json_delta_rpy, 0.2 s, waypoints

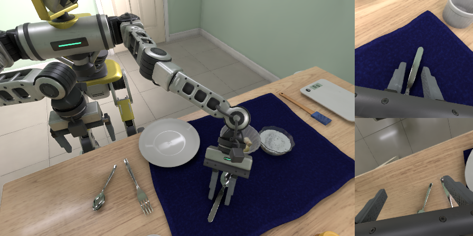R 465 15 89, 0 0 -100, 0 100 0, 110. L 706 306 23, 55 -42 -73, -67 -74 -7, 31. Camera 862 145 525, -66 22 -72, 33 94 -2

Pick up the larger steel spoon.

{"right": {"position": {"x": -0.2, "y": 0.0, "z": -0.4}}, "left": {"position": {"x": 0.0, "y": 0.0, "z": -3.0}, "rotation": {"roll": 0.0, "pitch": 0.0, "yaw": 0.1}}}
